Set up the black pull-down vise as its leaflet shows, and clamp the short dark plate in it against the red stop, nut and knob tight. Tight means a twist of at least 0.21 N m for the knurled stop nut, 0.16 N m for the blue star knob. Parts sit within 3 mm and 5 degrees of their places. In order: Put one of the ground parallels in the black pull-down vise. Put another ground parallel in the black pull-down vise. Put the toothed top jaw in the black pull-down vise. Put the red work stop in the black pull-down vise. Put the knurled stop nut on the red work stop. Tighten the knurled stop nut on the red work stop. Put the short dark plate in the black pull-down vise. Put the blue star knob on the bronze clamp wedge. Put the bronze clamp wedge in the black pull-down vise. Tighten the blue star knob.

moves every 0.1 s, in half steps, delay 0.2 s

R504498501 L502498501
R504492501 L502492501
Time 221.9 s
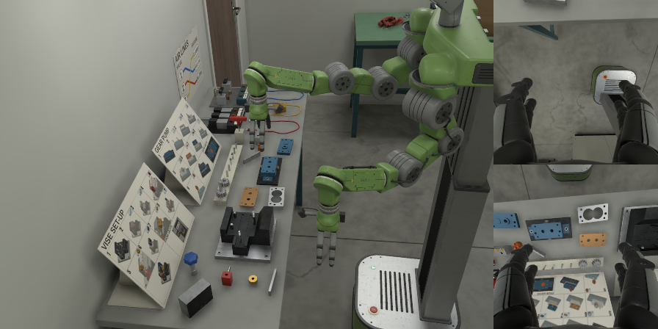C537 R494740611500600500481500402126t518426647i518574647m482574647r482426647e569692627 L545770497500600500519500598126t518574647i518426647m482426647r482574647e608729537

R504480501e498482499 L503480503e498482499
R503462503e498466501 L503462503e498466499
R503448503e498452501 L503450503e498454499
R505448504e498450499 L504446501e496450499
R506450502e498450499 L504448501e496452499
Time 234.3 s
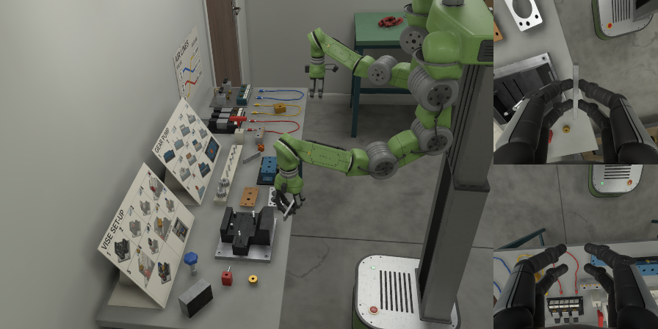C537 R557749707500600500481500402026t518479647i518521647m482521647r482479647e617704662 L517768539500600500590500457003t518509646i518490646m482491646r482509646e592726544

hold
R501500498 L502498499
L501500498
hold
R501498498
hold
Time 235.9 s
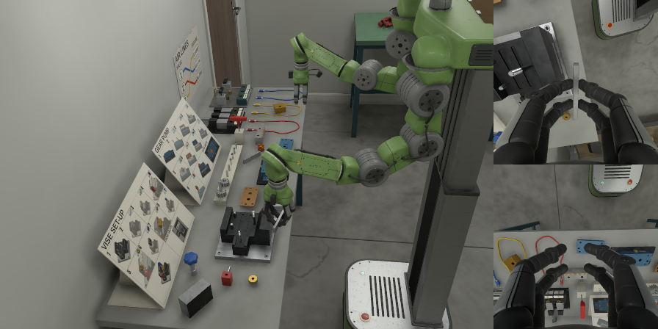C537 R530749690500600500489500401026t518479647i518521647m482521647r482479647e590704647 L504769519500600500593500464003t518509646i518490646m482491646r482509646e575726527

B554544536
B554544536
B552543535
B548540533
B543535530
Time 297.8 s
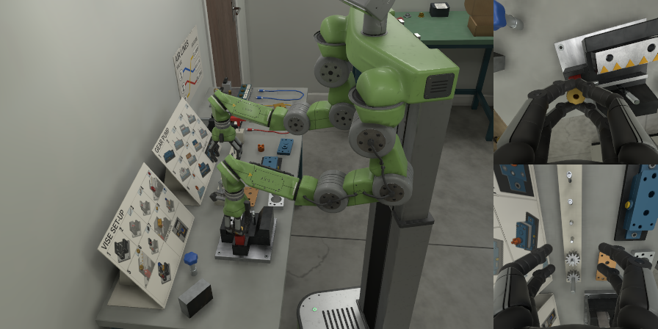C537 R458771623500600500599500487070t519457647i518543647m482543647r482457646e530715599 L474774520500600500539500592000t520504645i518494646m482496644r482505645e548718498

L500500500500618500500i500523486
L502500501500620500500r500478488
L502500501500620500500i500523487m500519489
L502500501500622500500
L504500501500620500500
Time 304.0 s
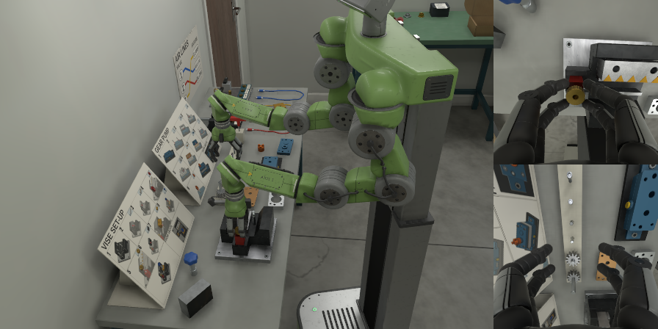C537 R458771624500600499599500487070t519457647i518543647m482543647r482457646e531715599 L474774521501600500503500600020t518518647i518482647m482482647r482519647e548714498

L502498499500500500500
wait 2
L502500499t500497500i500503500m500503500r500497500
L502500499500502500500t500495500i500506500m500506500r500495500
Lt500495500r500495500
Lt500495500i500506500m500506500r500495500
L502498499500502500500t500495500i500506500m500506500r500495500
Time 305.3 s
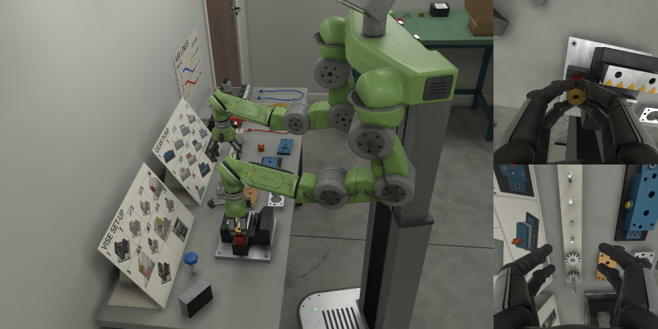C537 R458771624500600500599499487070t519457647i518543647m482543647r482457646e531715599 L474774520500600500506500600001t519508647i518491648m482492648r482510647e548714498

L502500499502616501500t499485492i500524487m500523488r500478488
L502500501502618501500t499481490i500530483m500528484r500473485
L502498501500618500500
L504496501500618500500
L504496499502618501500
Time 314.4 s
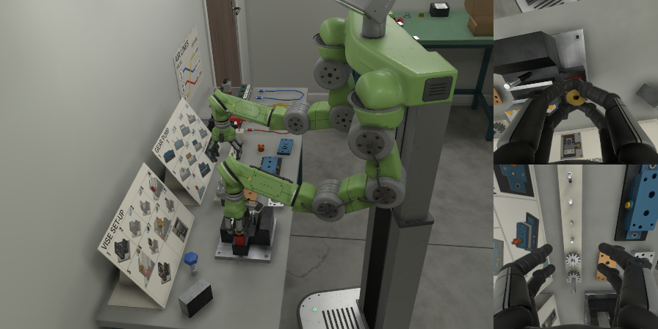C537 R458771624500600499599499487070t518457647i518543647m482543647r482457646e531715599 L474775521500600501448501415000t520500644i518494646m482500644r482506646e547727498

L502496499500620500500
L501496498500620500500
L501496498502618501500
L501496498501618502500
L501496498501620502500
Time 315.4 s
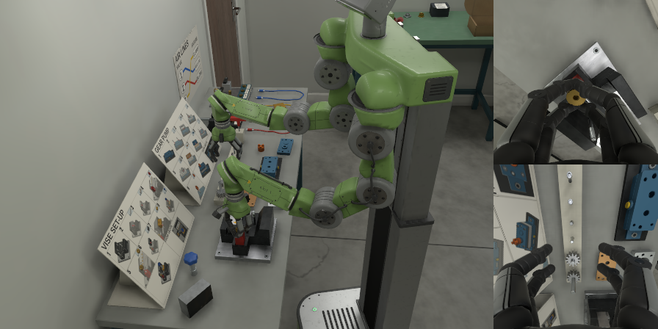C537 R458771624500600500599499487070t519457647i518543647m482543647r482457646e531715599 L474775520501600500441501581000t520500644i518494646m482500644r482506646e545734499

hold
Lt499491494i500521488m500517489r500479488
Lt499502499i500509495m500504497r500491495
Lt499514502i500493500m500488501r500506500
L500496500500496500500t499517503i500488501m500483502r500512501
Lt498517503i500486501m500482502r500513501
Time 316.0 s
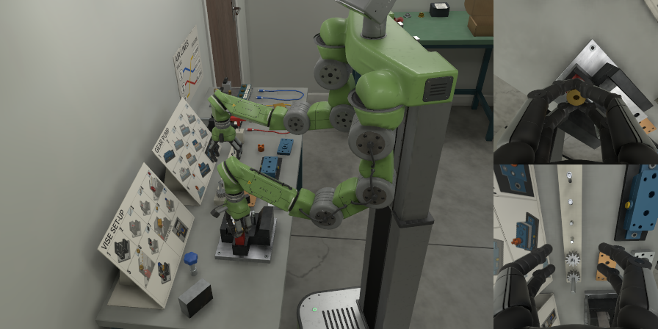C537 R458771624500600500599499487070t519457647i518543647m482543647r482457646e531715599 L474775520501600500446500584000t520504644i518493645m482497645r482507646e545734499

L502500499500488500500i500489501m500486502r500510501
L503502497500448500500t499502500i500496501m500493501r500503500
L503500497500406500500i500501500m500500501
L504498499500384500500i500502500m500503500
L504498499500380500500t500499500r500499500
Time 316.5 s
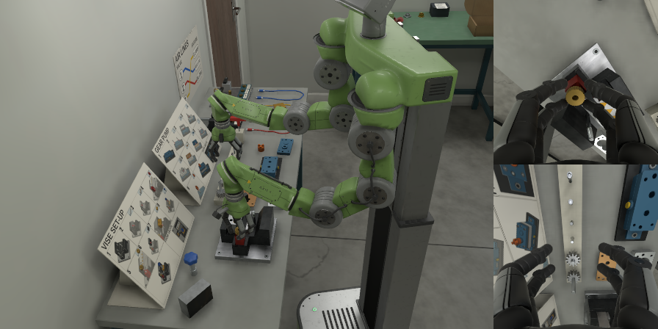C537 R458771624500600500599499487070t519457647i518543647m482543647r482457646e531715599 L474775520500600500427500568024t518520647i518480647m482479647r482519647e545734499

L502500499500380500500
L502500499500378500500
L502500499498378499500
L502498499498380499500
L501498498500380500500
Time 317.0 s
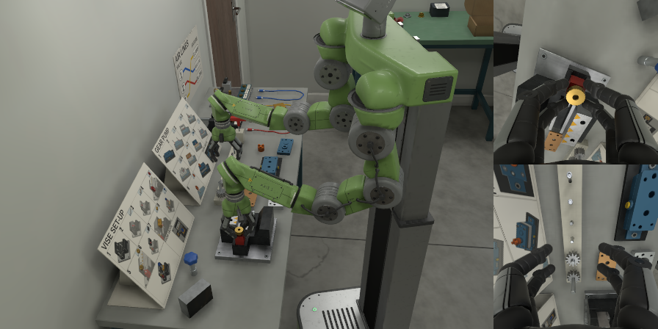C537 R458771624500600499599499487070t519457647i518543647m482543647r482457646e531715599 L474775520500600500405500468021t518518647i518482647m482481647r482518647e546729498

L502498499500378500500e500488500
L502500499500378500500
L502500499500380500500
L502498499500380500500
L502498499500378500500
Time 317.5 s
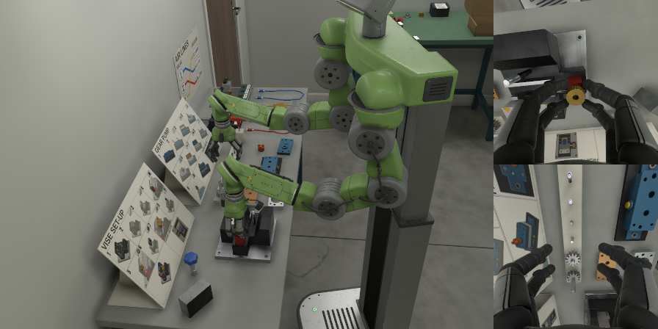C537 R458771624500600500599499487070t518457647i518543647m482543647r482457646e531715599 L474775520500600500484500401021t518518647i518482647m482481647r482518647e547725498

L502498499500378500500
L502498499500380500500
L502498499500380500500
L502500499500378500500e500488500
L502500499500378500500
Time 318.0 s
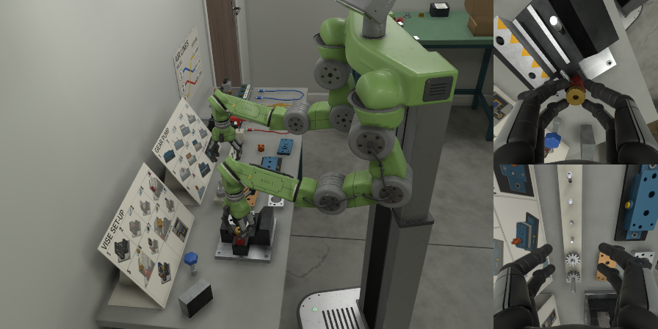C537 R458771624500600500599499487070t519457647i518543647m482543647r482457646e531715599 L474775520501600500579500439021t518518647i518482647m482481647r482518647e548719498

L502498499500380500500
L501498498500380500500e498488499
L502498499500378500500e498498501
L502500499498378499500e498502501
L502498501498380499500e499500502
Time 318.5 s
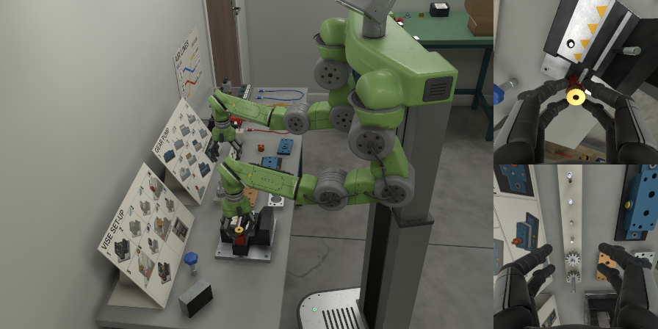C537 R458771624500600500599500487070t519457647i518543647m482543647r482457646e531715599 L474775520501600501591499542021t518518647i518482647m482481647r482518647e548715498

L502500501500380500500e500500500
L502498499500386500500e500500500
L503498497500426500500
L502498499
hold
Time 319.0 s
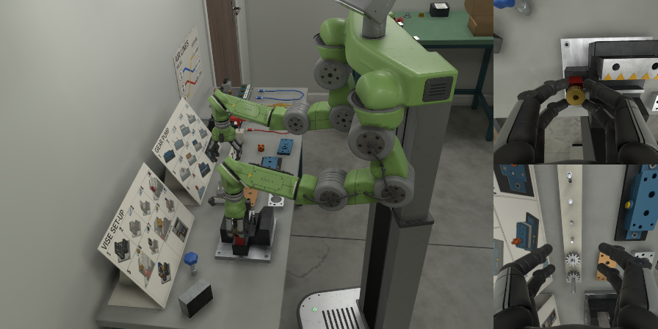C537 R458771624500600500599499487070t518457647i518543647m482543647r482457646e531715599 L474775520501600501511499599021t518518647i518482647m482481647r482518647e548716498

L502500499500500500500
hold
Lt500497500i500503500m500504500r500497500
Lt500495500i500505500m500506500r500495500
Lt500495500i500505500m500506500r500495500
L502498499499502502500t500495500i500505500m500506500r500495500
Lt500495500i500505500m500506500r500495500
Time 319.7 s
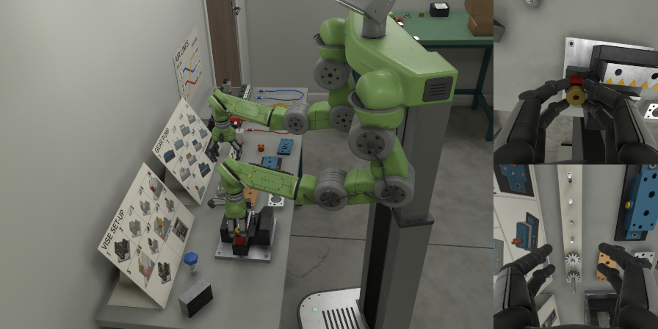C537 R458771624500600500599499487070t519457647i518543647m482543647r482457646e531715599 L474775520501600501506499600016t518516647i518484647m482484647r482516647e548715498

L502498499500504500500t500495500i500505500m500506500r500495500
L502498499500512500500t500494500i500506500m500506500r500494500
L502500499500550500500t500494499i500506499m500506499r500494499
L502500499500592500500t500495498i500506498m500507497r500494498
L502500499500616500500t500489495i500516493m500517492r500484493
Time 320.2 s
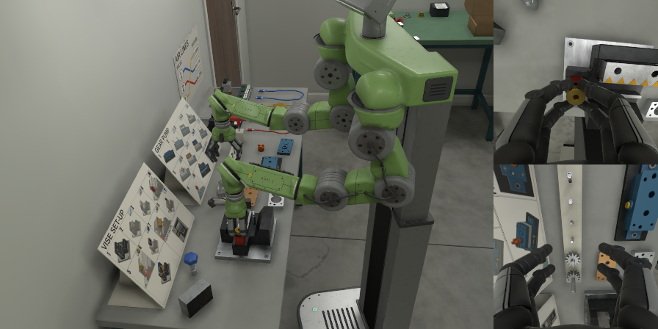C537 R458771624500600500599499487070t519457647i518543647m482543647r482457646e531715599 L474775520500600500510500600003t518509647i518490647m482491648r482510647e548716498

L502500499502622501500t500483491i500525487m500526486r500475487
L502498501502622501500t499481490i500528484m500528484r500473484
L502498501500622500500
L502498501500622500500
L502496501502622501500
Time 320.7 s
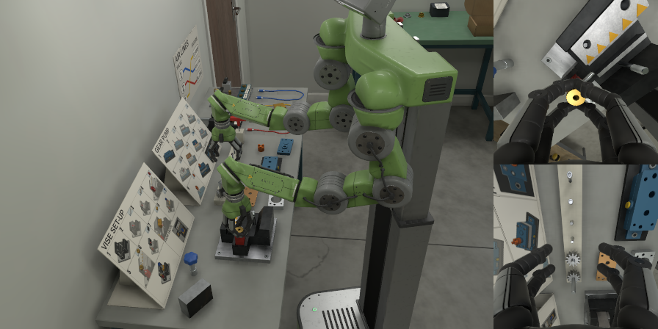C537 R458771623501600500599499487070t519457647i518543647m482543647r482457646e531715599 L474775520500600500592499539000t520500644i518494646m482499645r482505646e548720498

L502496501502622501500
L504498499500620500500
L504498499500620500500
L504498499500622500500
L504498499502622501500
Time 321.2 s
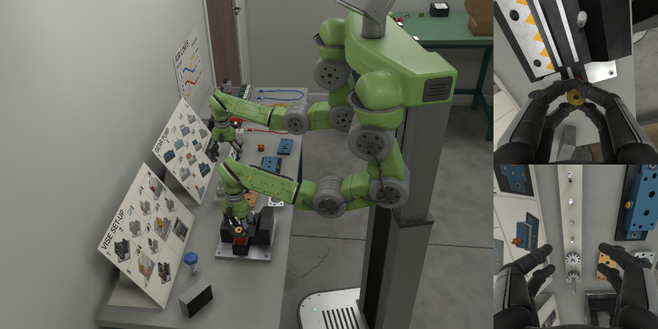C537 R458771624500600500599499487070t519457647i518543647m482543647r482457646e531715599 L474775520500600500584500446000t520499644i518493647m482500645r482506646e547723498

L504498499500622500500
L502498499500622500500
L503498497500622500500
L503498497500620500500
L503498497500620500500r500473485
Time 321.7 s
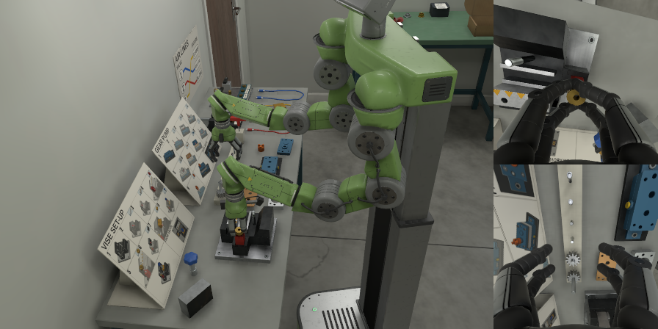C537 R458771624500600500599499487070t519457647i518543647m482543647r482457646e531715599 L474775521500600500480500402000t520499644i518493647m482501645r482507646e546728498

L503498497500622500500
L501498496502622501500
L501498496502622501500
L501498496500622500500
L501498498499622502500
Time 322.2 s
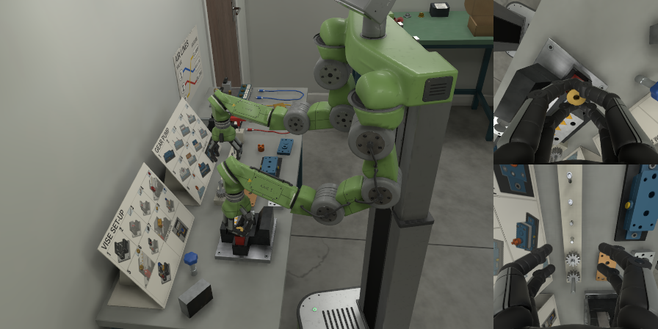C537 R458771624500600499599499487070t519457647i518543647m482543647r482457646e531715599 L474775521501600500408501461000t520499644i518493647m482501645r482507647e546731499

L501498498501620502500
L501498498502620501500
L501498498500614500500
L501498498500574500500
L501498498500530500500
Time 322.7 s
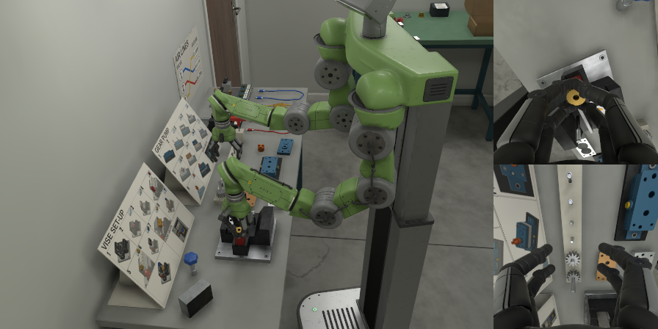C537 R458771624500600500599500487070t519457647i518543647m482543647r482457646e531715599 L474775520501600501422500563000t520499644i518492647m482501645r482507647e545734499

hold
hold
Lt498489494m500520487e498510499
Lt499496497i500519489m500512492r500482489
L500498500502496501500t499509501i500503496m500495499r500498496
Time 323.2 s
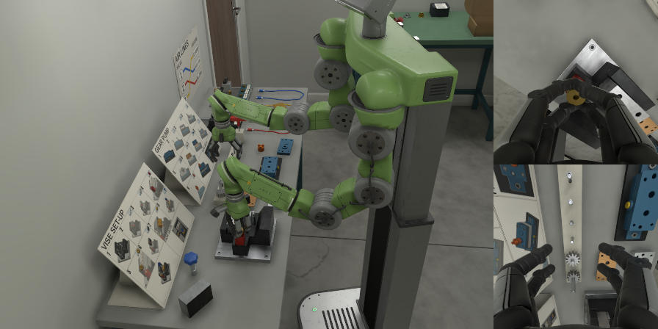C537 R458771624500600500599500487070t519457647i518543647m482543647r482457646e531715599 L474775520501600500448501585000t520499644i518492647m482501645r482507647e544736499

Lt499518503i500491500m500483502r500510500
L500496500499496502500t499519503i500488501m500481502r500512501
L501496498499488502500t498516502i500488501m500481502r500513501
L502500499500448500500t498506501m500486501r500506501
L502500499501406498500t499500500i500498500m500496500r500501500
